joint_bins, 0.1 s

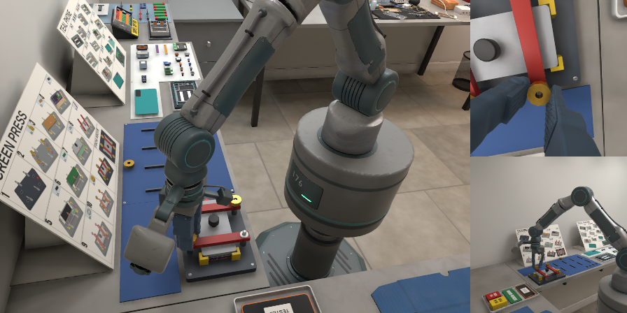R joints -12 35 98 2 44 55, 593 129 60, 3 3 -100, 69 72 4, 25. Torso joints 106. Base. Camera 754 540 657, -41 -65 -64, -87 49 6

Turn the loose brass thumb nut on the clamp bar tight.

128 128 127 126 130 174 48 128 128 128 128
